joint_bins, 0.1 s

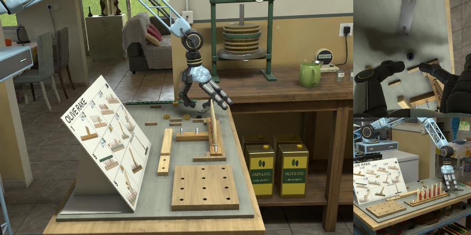R joints -30 63 -17 77 20 39 32, 828 268 63, 7 -2 -100, 91 -40 8, 32, tips 0 -29 158, 30 124 157, 0 26 160, -30 125 157. Torso joints 676. Base. Camera 835 -1228 565, -6 94 -34, 100 5 -5

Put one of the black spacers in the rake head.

128 130 129 128 128 126 128 54 128 128 128 128 128 128 128 128 128 128 128 128 128 128 128 128
